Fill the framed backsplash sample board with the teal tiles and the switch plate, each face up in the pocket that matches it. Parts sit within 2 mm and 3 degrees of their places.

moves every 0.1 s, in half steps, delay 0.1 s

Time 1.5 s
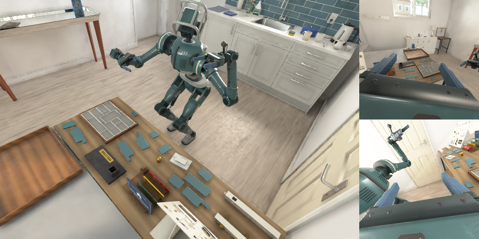C545 R433676554583507445445526421110e420713637 L533623486409506459461518590110e600693500

hold
R500494500
R500486500
R500482500
R500482500
R500484500
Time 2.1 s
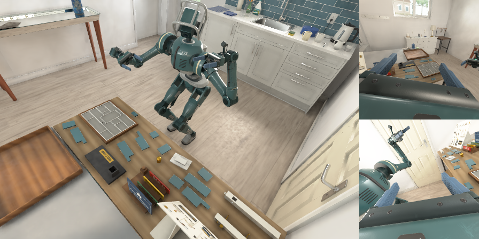C545 R433673554583507445445526421110e419712637 L533623486409506459460518590110e600693500

R500486500
R500490500
R500492500
hold
hold
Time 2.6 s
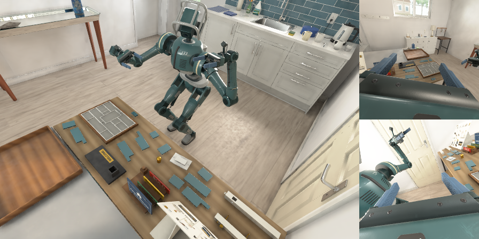C545 R433670554583507445445526421110e418711636 L533623486409506459460518590110e600693500

hold
B501501501
B505504505
B511509511
B516514517
B521518522
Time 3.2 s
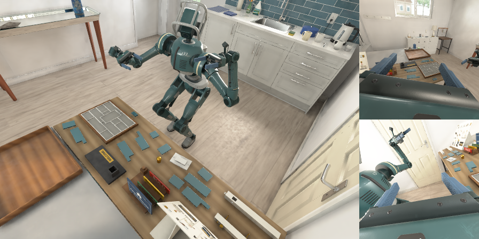C545 R433670548584507446447526420110e417711632 L535623482410506457459518589110e601693498

B526522526
B530526531
B534530535
B537533539
B540536542
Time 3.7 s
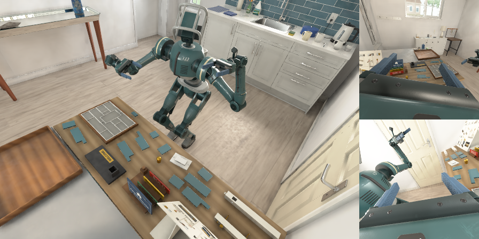C545 R439670518590507456456526414110e414711602 L547623464415506447449518584110e611693488

B542538545
B544540546
B546541548
B546541548
B546541549
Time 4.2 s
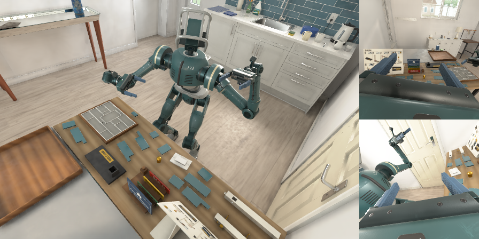C545 R455670474596507472471526408110e416711553 L570623438425506434436518575110e628693473

B545541548
B543540546
B542538545
B540535542
B537532538
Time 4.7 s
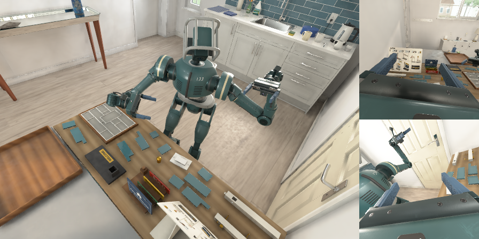C545 R478670432599507488487526404110e426711503 L598624416437506422424518563110e649693460

B534530535
B529526530
B524521526
B520517521
B515513516
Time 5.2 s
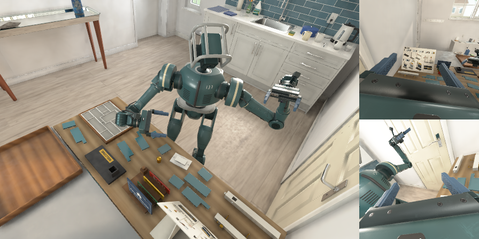C545 R497670406600507500498526404110e438711469 L618623404447506416418518554110e665693453

B510509510
B505504505
hold
hold
hold
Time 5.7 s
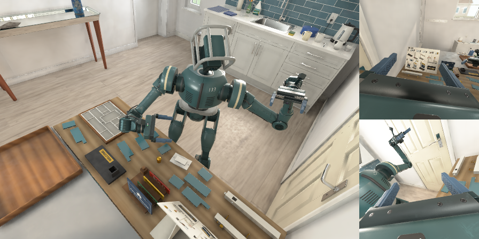C545 R502670401600507502500526404110e443711460 L622623402449506414416518551110e670693452

hold
R504506498499502502460
R509516494499504506460
R520530482497510512460
R536542468495516520467
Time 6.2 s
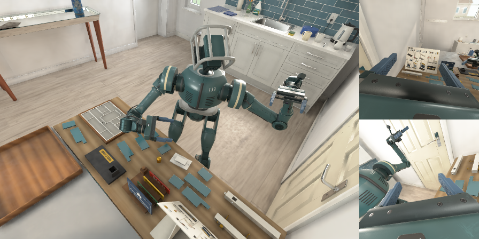C545 R503672400600510500497526403091e443711460 L622623402449506414416518551110e669693452

R554556454493522534500
R566566442494528544500
R573578435497532547500
R577586432498532548500
R577592432501532548500
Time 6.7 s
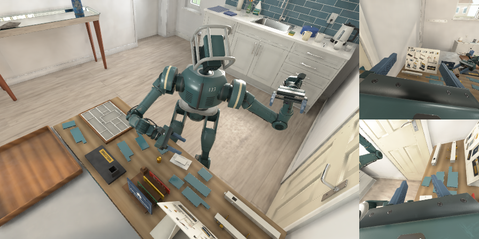C545 R519689386588542478469516406062e444708456 L622623402449506414416518551110e669693452

R578594431506532548500e555480445
R575592431508530547500e572476436
R574590433512528545500e585470435
R562584442514524539500e586472445
R551578452513520532500
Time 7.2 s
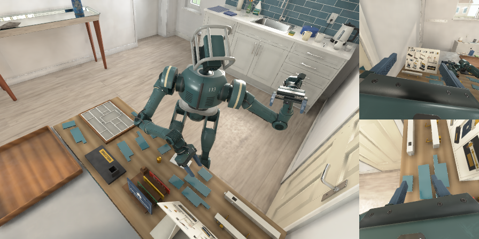C545 R538713369556575464443504418062e459702442 L622623402449506414416518551110e670693452

R534566467510514522500
R520552482506508513500
R507536493
R502522497
hold
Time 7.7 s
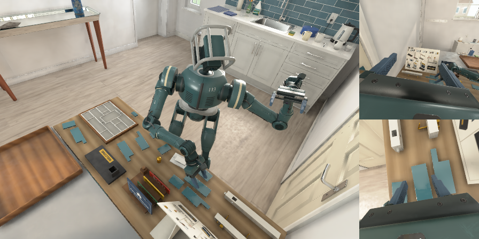C545 R544727363542584465436500423062e473700435 L622623402449506414416518551110e670693452

R500504500
hold
hold
hold
Re490486496
Re480468490
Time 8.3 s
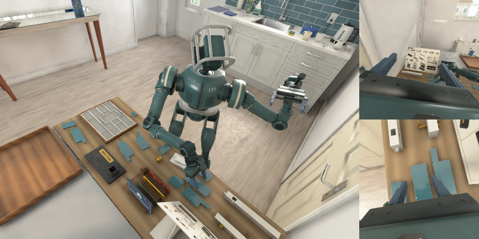C545 R545728363542584465436500423062e473700436 L622623402449506414416518551110e670693452

Re477456488
Re480454487
R500500500e481452488
Re488470493
hold
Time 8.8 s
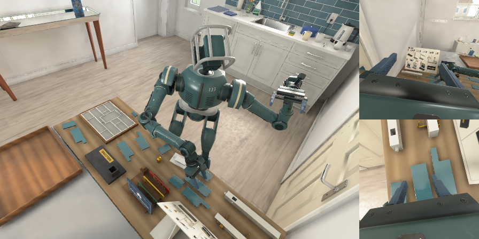C545 R544728362542584465436500423062e468690433 L622623402449506414416518551110e669693452

hold
hold
R496504502
R491510506
R489518507
R490526505
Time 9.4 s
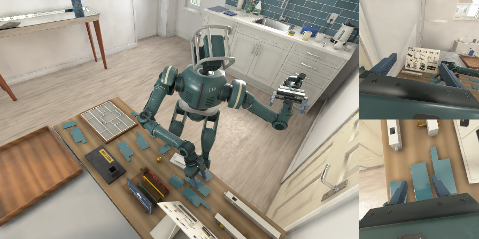C545 R544729363542584465436500423062e466689433 L622623402449506414416518551110e670693452

R494530501
R497530501
R500520500499500502500
R500514500
hold
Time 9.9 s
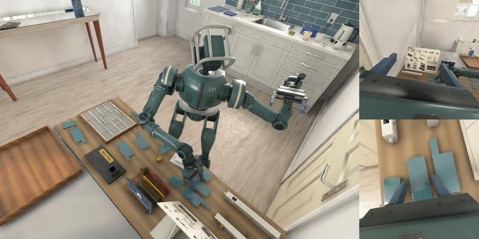C545 R542736364542584465436500423062e465692435 L622623402449506414416518551110e670693452

hold
R500500500500500500478
hold
hold
hold
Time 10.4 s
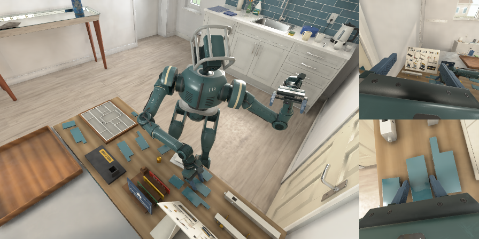C545 R542736364541584465436500423050e465693435 L622623402449506414416518551110e670693452

hold
hold
R500480500
R499462502
R493452507
R484456518
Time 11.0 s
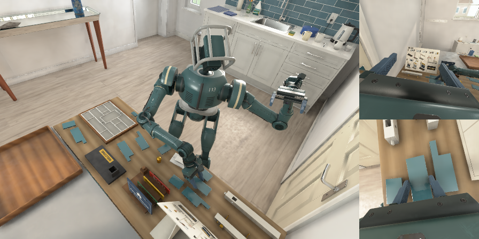C545 R542732364541584465436500423049e465691434 L622623402449506414416518551110e670693452

R467458538
R448460557
R430464576
R417470590
R406478595
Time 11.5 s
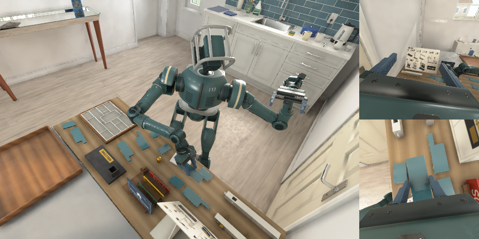C545 R530721378541584464435499424049e450688440 L622623402449506414416518551110e670693452

R404482591
R402488590502502501500
R402492587
R398498585
R393500582
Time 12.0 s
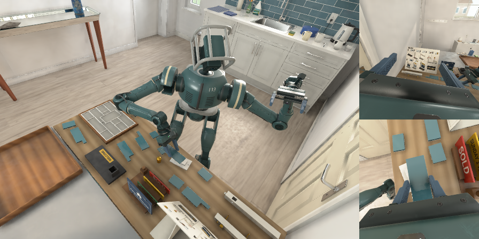C545 R504717401541584464435499424049e426686463 L622623402449506414416518551110e670693452

R394500578
R392500577
R388502575
R387502569
R383500564500502500500
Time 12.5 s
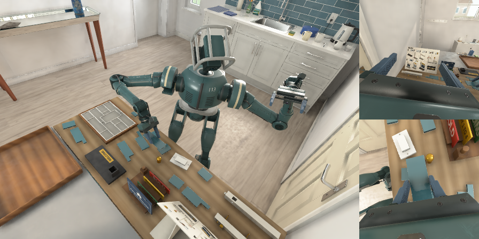C545 R477718422541584464435499424049e412676500 L622623402449506414416518551110e670693452

R382500561
R382500559
R379500555502500501500e526456584
R377500551
R378502549
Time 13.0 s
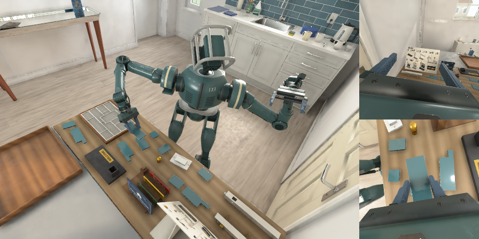C545 R445717438541584464434500425049e417660530 L622623402449506414416518551110e670693452

R377508547502502501500
R376510541
R375514538
R373518535
R375522531
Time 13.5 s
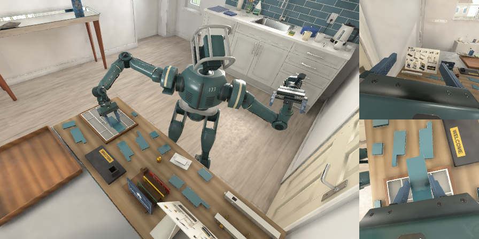C545 R413720449540584463433500426049e420657537 L622623402449506414416518551110e669693452

R374524528
R388524522
R408522516
R438520509500502500500
R464516506
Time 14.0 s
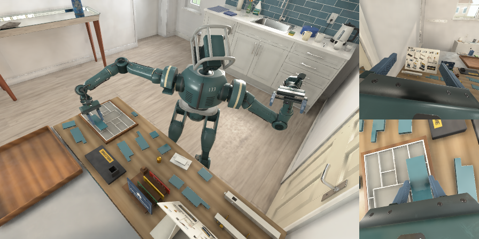C545 R385725456540584463433500426049e416662528 L622623402449506414416518551110e669693452

R486512501
R496508500
hold
hold
hold
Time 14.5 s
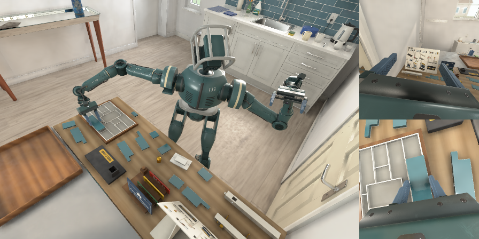C545 R381728456540584463432500426049e415664524 L622623402449506414416518551110e669693452

R504500500501500503500
R509502501
R508506502
R503508502500498500500
R502510501
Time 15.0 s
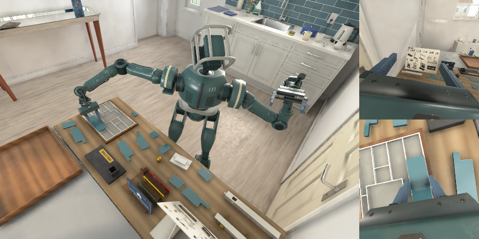C545 R383729456539584463433499426049e415663526 L622623402449506414416518551110e669693452

R500510500
R500510500
R500508500
R500506500
hold
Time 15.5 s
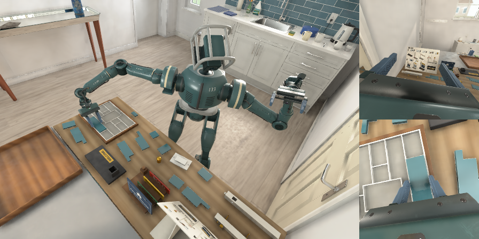C545 R383731457539584464433499426049e415664525 L622623402449506414416518551110e669693452

R500500500
hold
R500500500500500500510
hold
hold
hold
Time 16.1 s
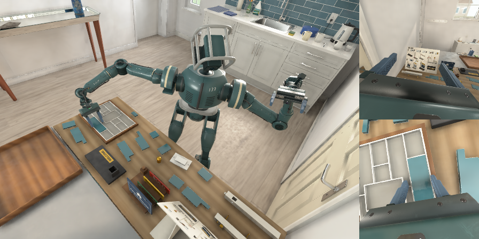C545 R383732457540585464433500426058e415664525 L623623402449506414416518551110e669693452

hold
hold
R497480493
R497460493
R507452493
R520454486500500500507e503498514
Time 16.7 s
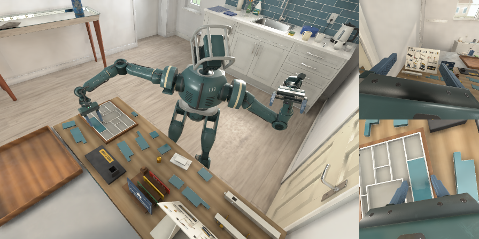C545 R383728456539584464433499426059e415663526 L622623402449506414416518551110e669693452

R542458470498500499500
R565462455
R589464440497500498500
R602468429498500496500
R607474425498500496500
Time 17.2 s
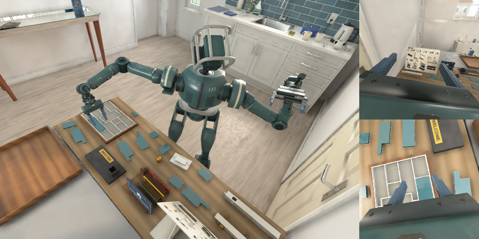C545 R396717447540584463433499426066e416661529 L622623402449506414416518551110e669693452

R610480424498500496500
R610486424498500496500
R610490424498500496500
R607494425498500496500
R607498425496500495500
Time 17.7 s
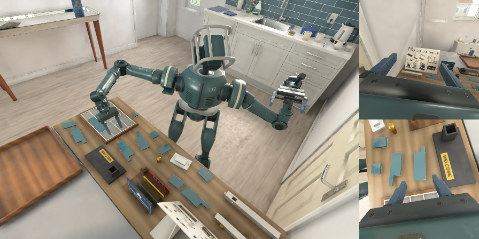C545 R424712427542582461433499426066e414664522 L622623402449506414416518551110e669693452

R610500424
R610500424497500498500
R608498423497500498500e499528410
R608498423496500495500
R608496423
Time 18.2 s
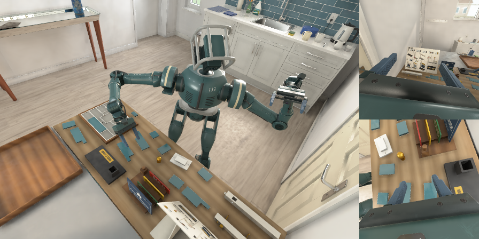C545 R453712407544580460433500426066e412673502 L622623402449506414416518551110e669693452

R610500424498500496500
R608500423498500496500
R610500424498500496500
R607498425497500498500
R608502423495500497500
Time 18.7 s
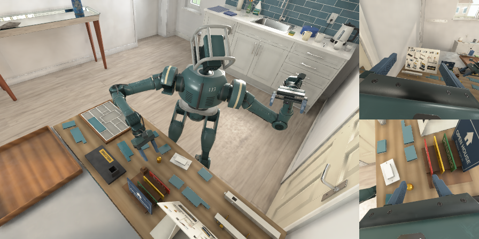C545 R481712387547578458433500426066e419680474 L622623402449506414416518551110e669693452

R607510425e566510404
R607518425498500496500e572506410
R608526423498500496500e584514413
R605534424497500498500e589518423
R605540424497500498500
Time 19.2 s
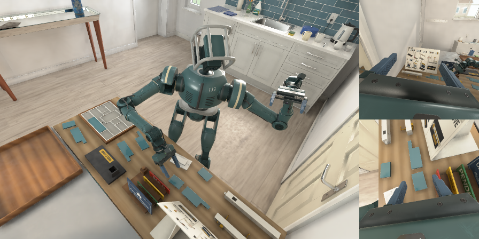C545 R510715367549576457434500425066e437683449 L622623402449506414416518551110e669693452

R605544424497502498500
R593544433497502498500
R576542446497500498500
R549538462
R526534476
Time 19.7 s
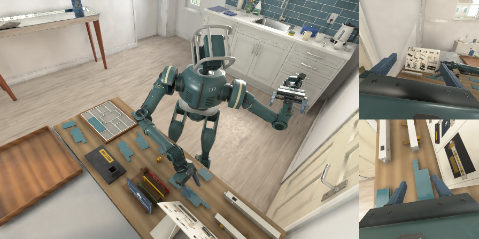C545 R535726349550574455434500425066e463687434 L622623402449506414416518551110e669693452

R507524488498502499500
R500516496
hold
hold
hold
